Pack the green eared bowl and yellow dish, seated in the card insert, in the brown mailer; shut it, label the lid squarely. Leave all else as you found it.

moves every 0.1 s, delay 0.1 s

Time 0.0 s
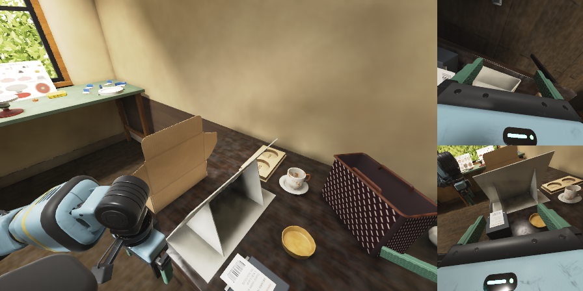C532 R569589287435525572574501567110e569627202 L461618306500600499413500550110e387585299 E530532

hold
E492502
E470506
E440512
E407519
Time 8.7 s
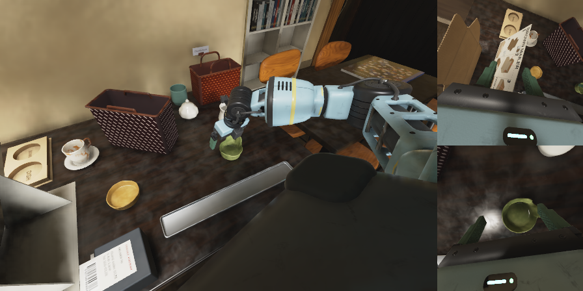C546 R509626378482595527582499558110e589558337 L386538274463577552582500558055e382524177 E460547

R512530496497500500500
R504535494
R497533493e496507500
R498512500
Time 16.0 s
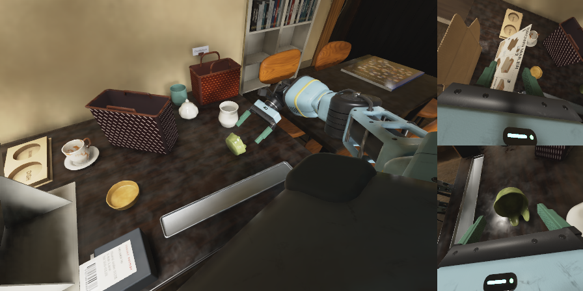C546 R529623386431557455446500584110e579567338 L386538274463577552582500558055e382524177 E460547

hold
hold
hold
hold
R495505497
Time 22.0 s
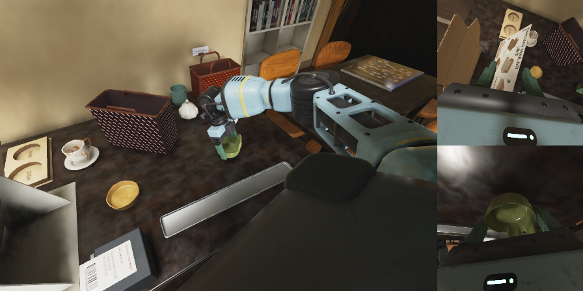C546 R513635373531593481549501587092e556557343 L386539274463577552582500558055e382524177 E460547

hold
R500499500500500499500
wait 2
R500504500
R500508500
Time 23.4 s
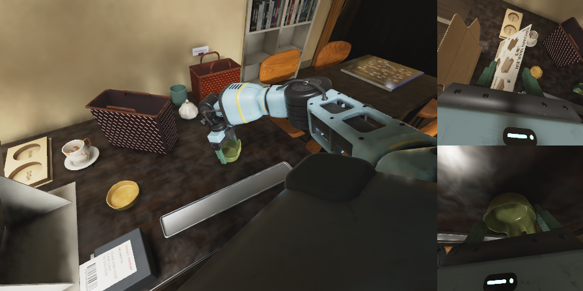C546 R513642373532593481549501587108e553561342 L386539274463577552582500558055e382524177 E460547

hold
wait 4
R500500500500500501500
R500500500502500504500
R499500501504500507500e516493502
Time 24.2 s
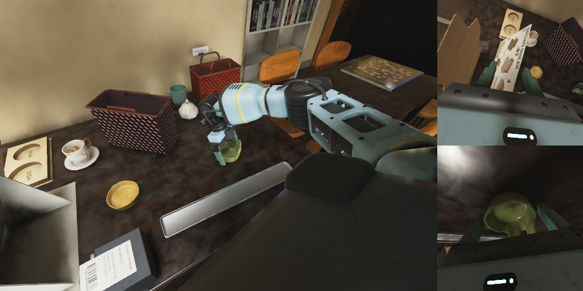C546 R513641373531593481549501587110e554561342 L386539274463577552582500558055e382524177 E460547

R498499501506500511500
R498498501508500514500
R498498501509500516500
R497498501509500516500
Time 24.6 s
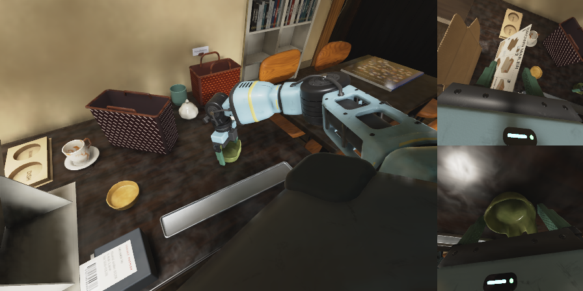C546 R512641373514599492549500587110e568557342 L386539274463577552582500558055e382524177 E460547

R497498501508500516500
R497497501508500516500
R498497501509500516500
R498497501509500516500
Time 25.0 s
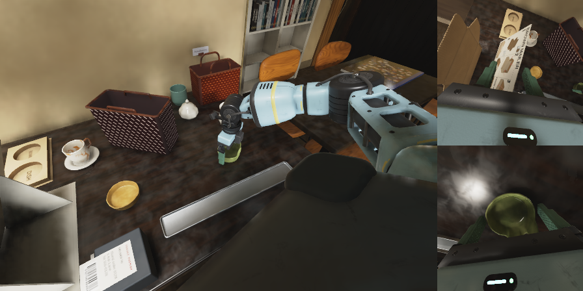C546 R511640374493600503549500587110e579556341 L386539274463577552582500558055e382524177 E460547

R498497501507500513500
R498498501505500509500
hold
R500500500
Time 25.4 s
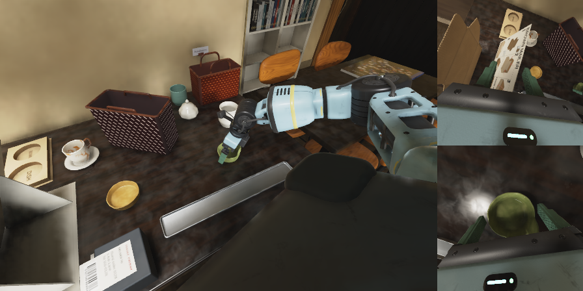C546 R510638375474595515549500587110e589556338 L386539274463577552582500558055e382524177 E460547

R500500500500500501500
hold
hold
hold
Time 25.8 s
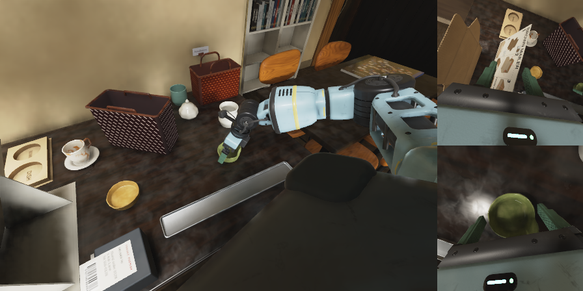C546 R510638375473595515549500587110e589556337 L386539274463577552582500558055e382524177 E460547

R500500500500500499460
R500500500500500499460
R500500500500500500460
R500500500500500500460
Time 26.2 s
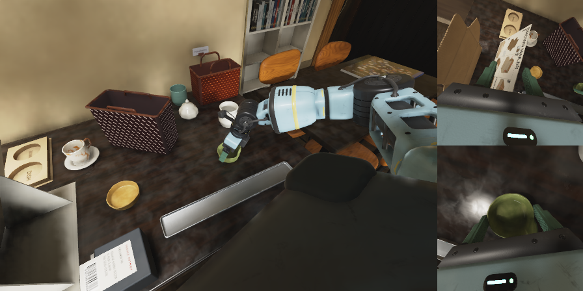C546 R510638375473595515549500587092e589556337 L386539274463577552582500558055e382524177 E460547

R500500500500500500490
R500500500500500500490
R500496500500500500490
R500489500
R500479500
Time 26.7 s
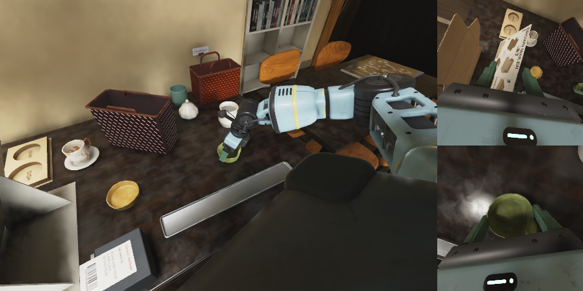C546 R510636375474595515549500587092e590555337 L386539274463577552582500558055e382524177 E460547

R500470500
R499465499500500501500
R496464496501500502500e509485498
R491465488503501505500
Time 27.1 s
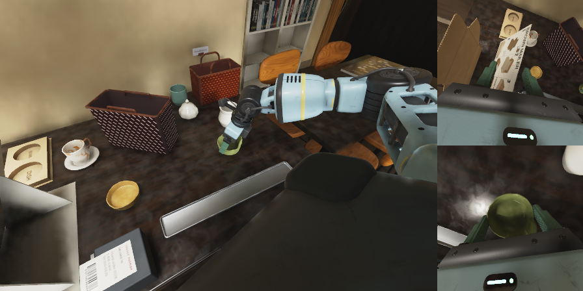C546 R510624374472595516549500587092e593552337 L386539274463577552582500558055e382524177 E460547

R485466479505502509500
R480467473506501511500
R479467471506501511500
R481470475506501511500
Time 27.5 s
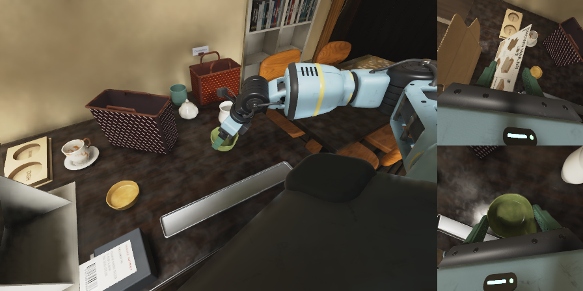C546 R503609365461589523551500586092e598547334 L386538274463577552582500558055e382524177 E460547

R485478481505501509500
R491486488503501505500
R496494495
hold
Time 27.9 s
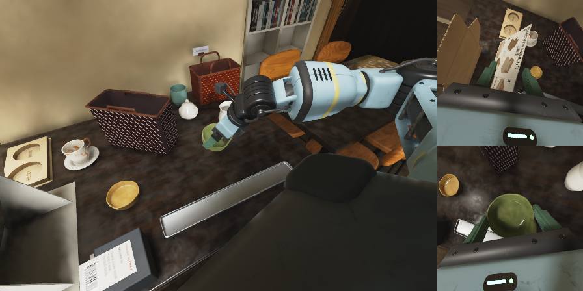C546 R498601357453583530552499585092e600547333 L386538274463577552582500558055e382524177 E460547

R500500500
hold
B500501498
B498504491
B496509481
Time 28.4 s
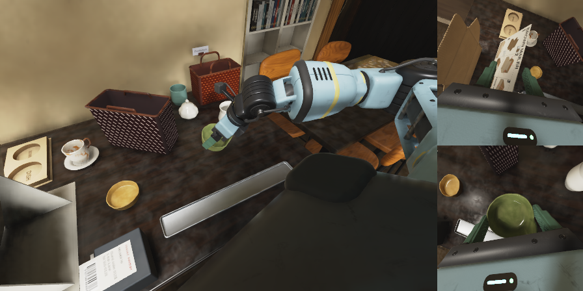C546 R498601357453583530552500585092e600547332 L386538274463577552582500558055e381524177 E460547

B494515470
B493520460
B492523452
B491527445
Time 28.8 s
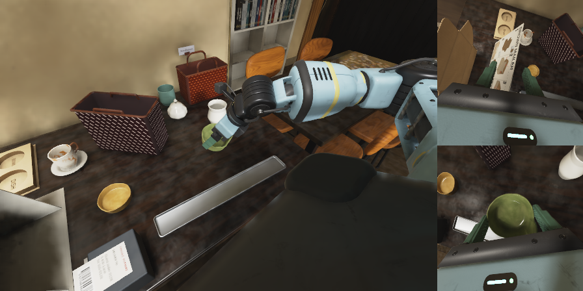C546 R498601357453583530552500585092e602547330 L386538274463577552582500558055e380524178 E460547

B490530438
B489533432
B488536428
B487537425
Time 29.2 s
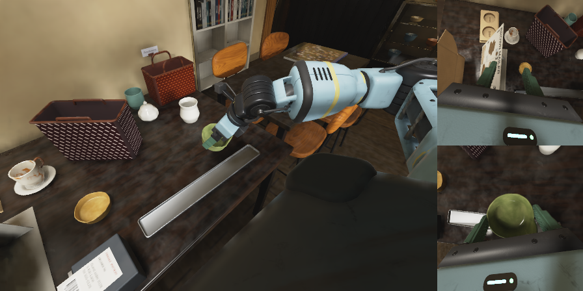C546 R498601357453583530552500585092e600547333 L386538274463577552582500558055e382524177 E460547

B488538423
B488538423
B488537424
B488535427
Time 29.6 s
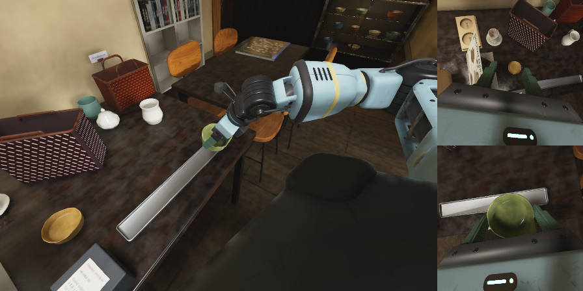C546 R498601357453583530552500585092e602547329 L386538274463577552582500558055e380524179 E460547

B489534430
B489532435
B490529442
B491525450
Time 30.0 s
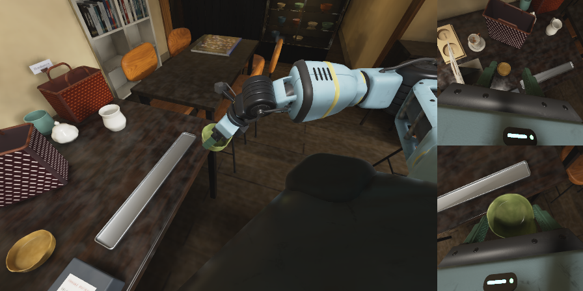C546 R498601357453583530552499585092e602547331 L386538274463577552582500558055e380524178 E460547

B493520457
B494516466
B496511476
B498506487
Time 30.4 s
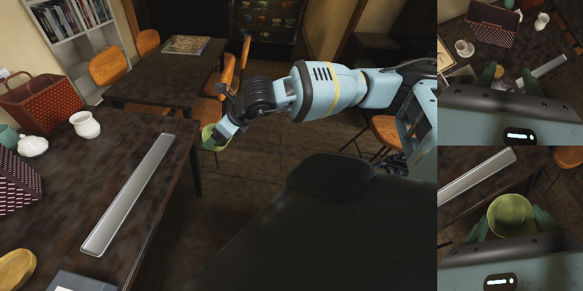C546 R498601357453583530552500585092e601547332 L386538274463577552582500558055e381524177 E460547

B499502495
B497502497
B492504495
B488507491
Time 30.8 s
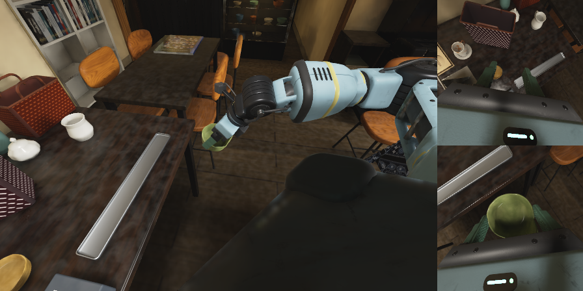C546 R498601357453583529552500585092e600546333 L386538274463577552582500558055e382524176 E460547

B484509487
B479511483
B475514479
B472516476
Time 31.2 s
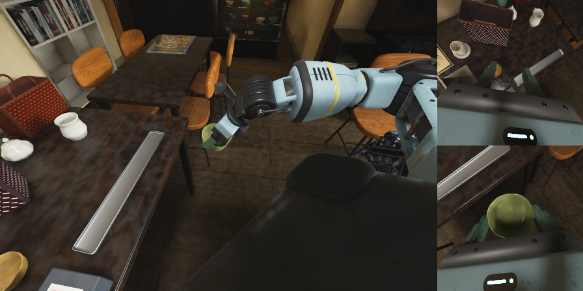C546 R498601357453583529552500585092e602546330 L386538274463577552582500558055e382524176 E460547

B468518474
B464520471
B461522468
B458524465
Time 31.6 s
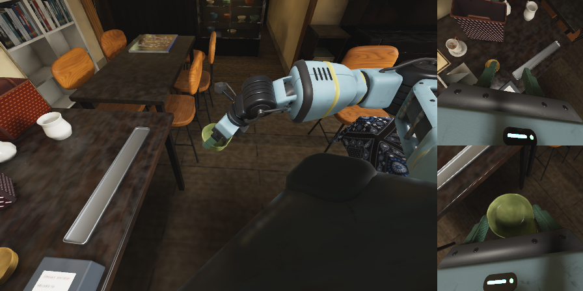C546 R498601357453583529552500585092e602547330 L386538274463577552582500558055e382524176 E460547

B455526462
B452529459
B449530457
B446531456
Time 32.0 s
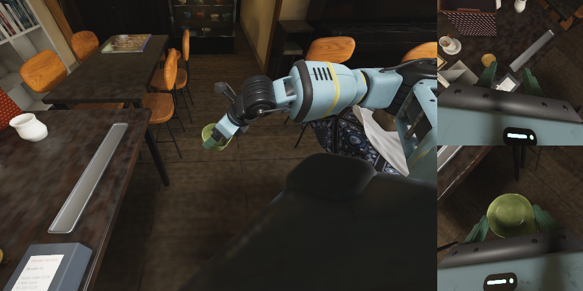C546 R498601357453583529552500585092e603547328 L386538274463577552582500558055e382524176 E460547

B444533454
B443534452
B441535450
B440536449
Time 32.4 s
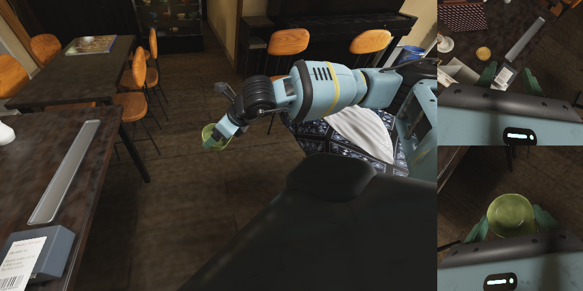C546 R498601357452583530552500585092e603547328 L386538274463577552582500558055e382524176 E460547

B438537448
B437538447
B436538446
B436538446
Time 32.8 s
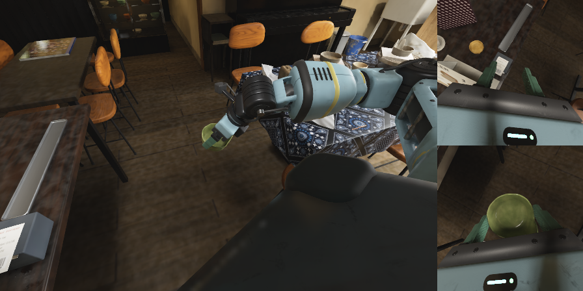C546 R498601357452583530552500585092e603547328 L386538274463577552582500558055e382524176 E460547

B436538447
B436538447
B437538447
B437538447
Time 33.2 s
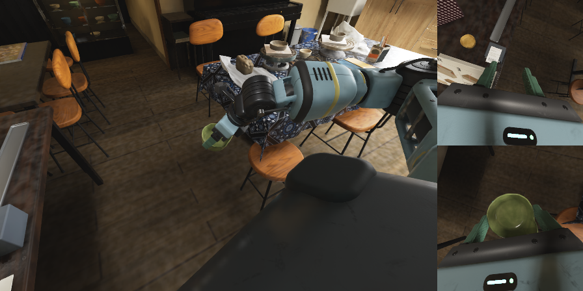C546 R498601357452583530552500585092e603547328 L386538274463577552582500558055e382524176 E460547

B438537448
B439536449
B441535450
B443534452
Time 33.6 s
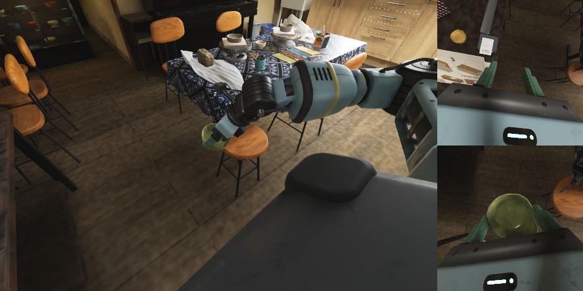C546 R498601357452583530552500585092e603547329 L386538274463577552582500558055e382524176 E460547

B445533453
B447531456
B449529458
B452528460
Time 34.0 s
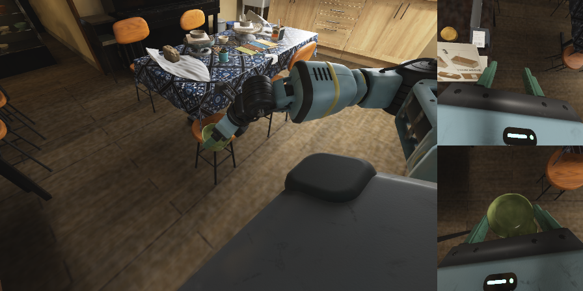C546 R498601357452583530552500585092e603547329 L386538274463577552582500558055e382524176 E460547

B455526462
B458524465
B462522468
B465520471
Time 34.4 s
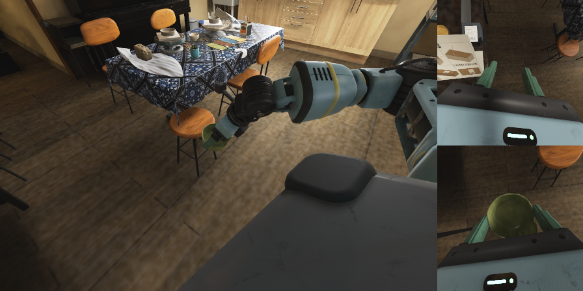C546 R498601357452583530552499585092e602547331 L386538274463577552582500558055e382524177 E460547

B468518474
B472515477
L500500500 B476513480
B481511484
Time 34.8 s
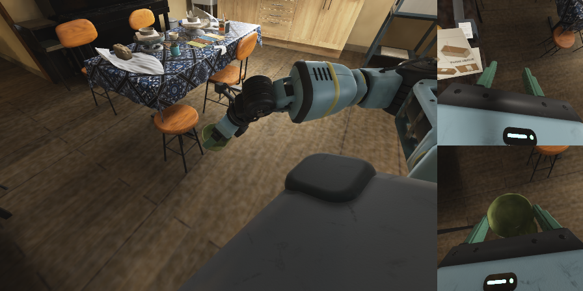C546 R498601357453583530552499585092e601547332 L386538274463577552582500558055e382524177 E460547

B485509488
B489506491
B493504494
hold
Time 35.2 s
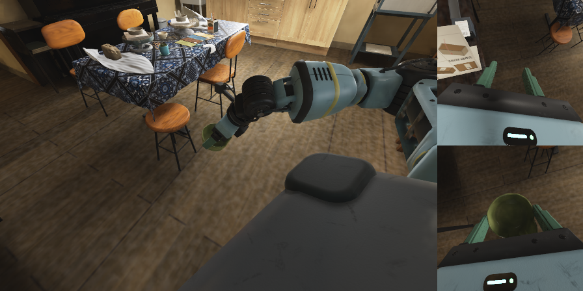C546 R498601357453583530552499585092e600547333 L386538274463577552582500558055e382524177 E460547

B499502500
B499505502
B498509504
B497513506
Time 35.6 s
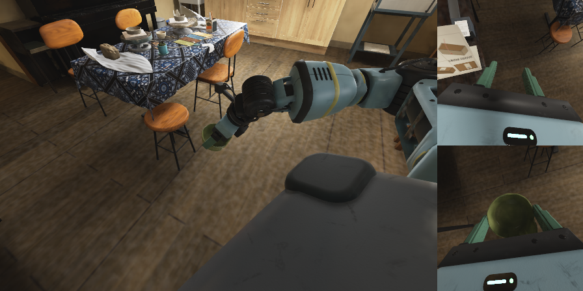C546 R498601357453583529552500585092e599547333 L386538274463577552582500558055e381524175 E460547

B496516507
B496520508
B496523510
B495526511
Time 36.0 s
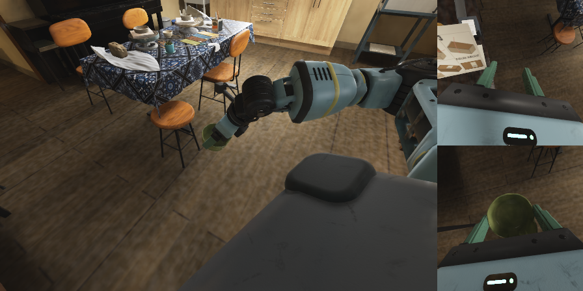C546 R498601357453583530552500585092e598547333 L386538274463577552582500558055e381524175 E460547

B494529512
B494531513
B493533514
B493535515
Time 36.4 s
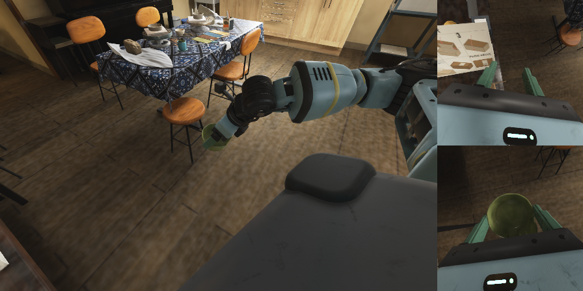C546 R498601357453583530552500585092e598547332 L386538274463577552582500558055e381524174 E460547

B493536516
B493537516
B492538516
B492538517
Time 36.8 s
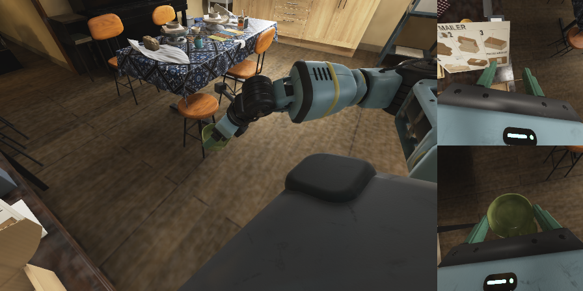C546 R498601357453583530552500585092e598547332 L386538274463577552582500558055e381524174 E460547

R501499499500500501500 B492538517
B492538516
R500500500 B492538516
B493537516
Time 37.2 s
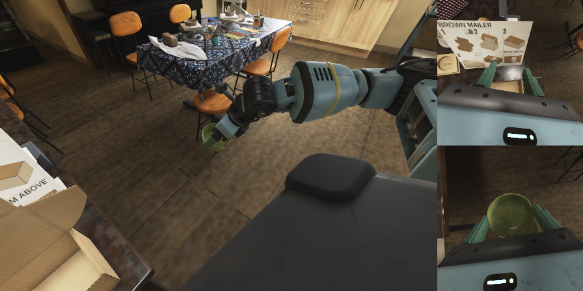C546 R498601357452583530552500585092e598547332 L386538274463577552582500558055e381524174 E460547

B493535515
B493533514
B494531513
B495528512
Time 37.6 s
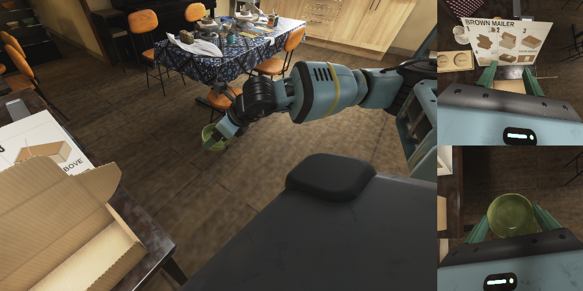C546 R498601357452583530552500585092e599547332 L386538274463577552582500558055e381524175 E460547

B495525511
B495523510
B496520509
B497516507
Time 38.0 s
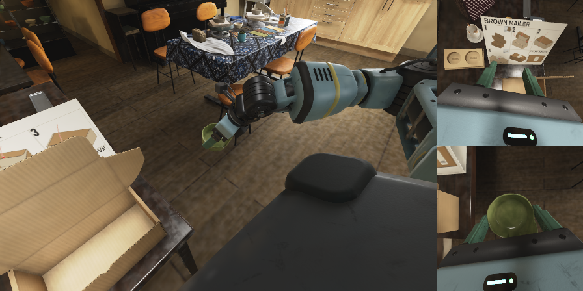C546 R498601357452583530552500585092e600547333 L386538274463577552582500558055e382524177 E460547

B498512505
B498509504
B499506502
hold
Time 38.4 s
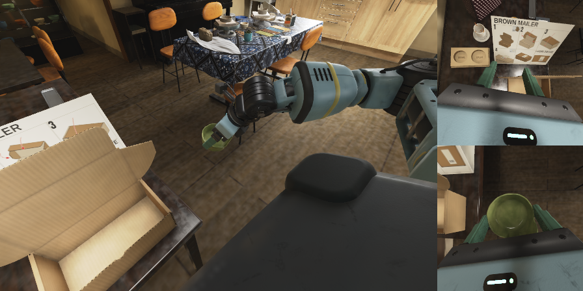C546 R498601357452583530552500585092e600547333 L386538274463577552582500558055e382524177 E460547

hold
hold
hold
hold
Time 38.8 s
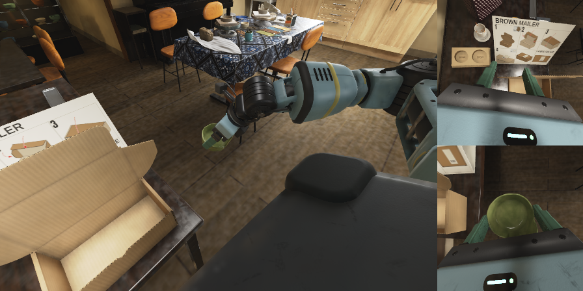C546 R498601357452583529552500585092e600547333 L386538274463577552582500558055e382524177 E460547

hold
hold
hold
E510501
E532504
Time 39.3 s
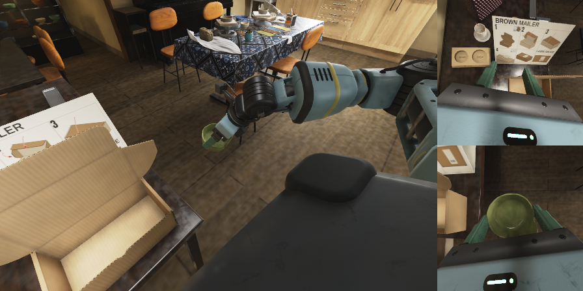C546 R498601357452583529552500585092e600547333 L386538274463577552582500558055e382524177 E460547

E563509
E595513
E622517
E642520
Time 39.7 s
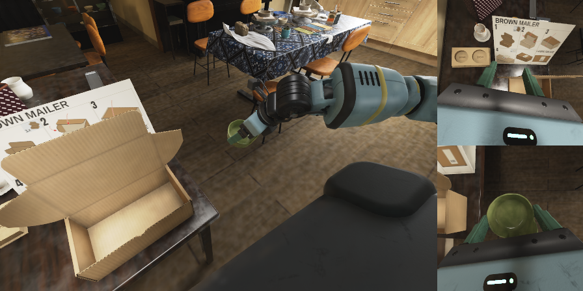C548 R534600354462583542574500567092e625546302 L403538305479577561594500533055e371523213 E476549

E652521
E651521
E639519
E618516
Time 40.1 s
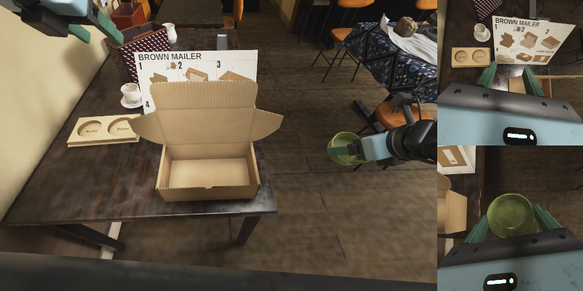C553 R595599318491583556599500517092e644544226 L458536348515577562597500477055e382521287 E508553

E588512
E553507
hold
hold
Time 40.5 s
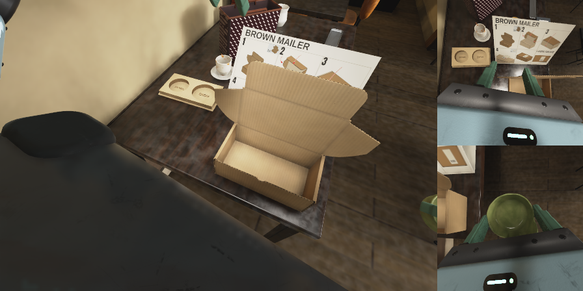C556 R623598270516583554596500472092e627543165 L513535356541577550577500437055e418520335 E534557

hold
hold
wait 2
L497509506499499501500
L493519513498498502500
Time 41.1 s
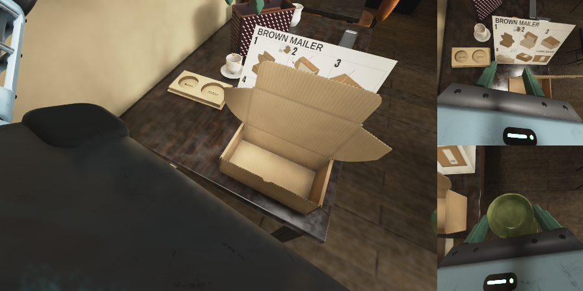C556 R624598268517583554596500470092e626543163 L515535356541577549576500435055e420521336 E535557

L489531521496497502500
L486539526495497503500
L484542528495497503500
L484542528496497503500
